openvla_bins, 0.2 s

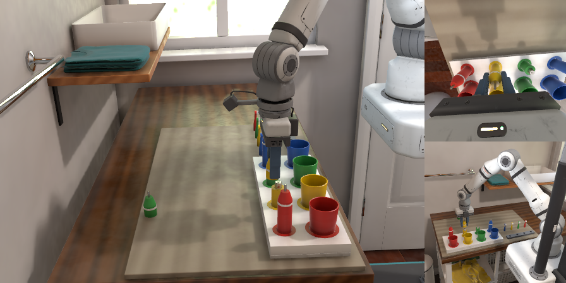R 127 56 977, 3 92 39, -1 -39 92, 27. Base. Camera 570, -4 -92 -40

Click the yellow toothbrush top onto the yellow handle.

133 129 129 128 128 128 0 128 128 128
